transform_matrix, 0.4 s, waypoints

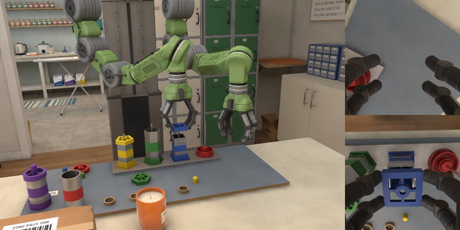R 456 94 1004, 0 0 -100, 0 100 0, 45, tips 19 -30 146, 18 31 146, -18 30 146, -18 -30 146. L 518 281 965, 0 0 -100, 87 50 0, 55, tips 18 35 146, 18 -35 147, -18 -35 146, -18 35 146. Base. Camera 1380 -141 1335, -93 21 -30, 23 97 -3
right matrix: -1.000 -0.001 0.000 0.456 -0.001 1.000 0.003 0.094 0.000 0.003 -1.000 1.004; gripper: 0.045; thumb: 0.019 -0.030 0.146; index: 0.018 0.031 0.146; middle: -0.018 0.030 0.146; ring: -0.018 -0.030 0.146
left matrix: -0.497 0.868 0.002 0.518 0.868 0.497 0.003 0.281 0.002 0.003 -1.000 0.965; gripper: 0.055; thumb: 0.018 0.035 0.146; index: 0.018 -0.035 0.147; middle: -0.018 -0.035 0.146; ring: -0.018 0.035 0.146
base: 0.000 0.000 0.000

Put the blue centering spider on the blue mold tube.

right matrix: -1.000 -0.011 -0.001 0.457 -0.011 1.000 0.002 0.092 0.001 0.002 -1.000 0.999; gripper: 0.030; thumb: 0.019 -0.020 0.144; index: 0.018 0.016 0.143; middle: -0.018 0.015 0.142; ring: -0.018 -0.016 0.142
left matrix: -0.498 0.867 0.002 0.518 0.867 0.498 0.002 0.282 0.001 0.003 -1.000 0.965; gripper: 0.056; thumb: 0.018 0.036 0.146; index: 0.018 -0.037 0.146; middle: -0.018 -0.036 0.146; ring: -0.018 0.036 0.146
